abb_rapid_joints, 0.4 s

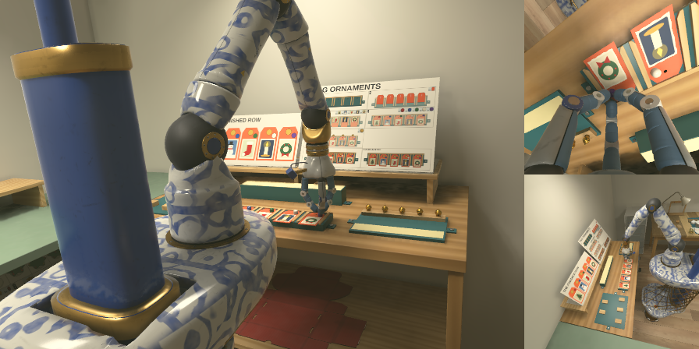R joints 20 32 9 119 -9 29 -34, 451 -84 895, 0 1 -100, 87 50 1, 8, tips 0 -11 147, 11 6 146, -11 7 146. Torso joints 585. Base. Camera -490 -428 1248, 85 47 -24, 46 -88 -9
MoveAbsJ [20.2,32.4,9.3,118.7,-9.2,29.5,-34.3], vmax, fine, tool0;
g_MoveTo 8.4;
Set_thumb [0.0,-11.2,146.7];
Set_index [10.7,6.2,146.4];
Set_middle [-11.2,6.6,146.3];
Set_torso [584.7];
Set_base [0.0,0.0,0.0];

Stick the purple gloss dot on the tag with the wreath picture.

MoveAbsJ [20.0,33.3,9.0,118.7,-9.5,28.6,-34.1], vmax, fine, tool0;
g_MoveTo 0.0;
Set_thumb [0.0,-3.6,146.8];
Set_index [4.6,2.1,146.6];
Set_middle [-4.9,2.9,146.5];
Set_base [-0.1,0.1,0.0];
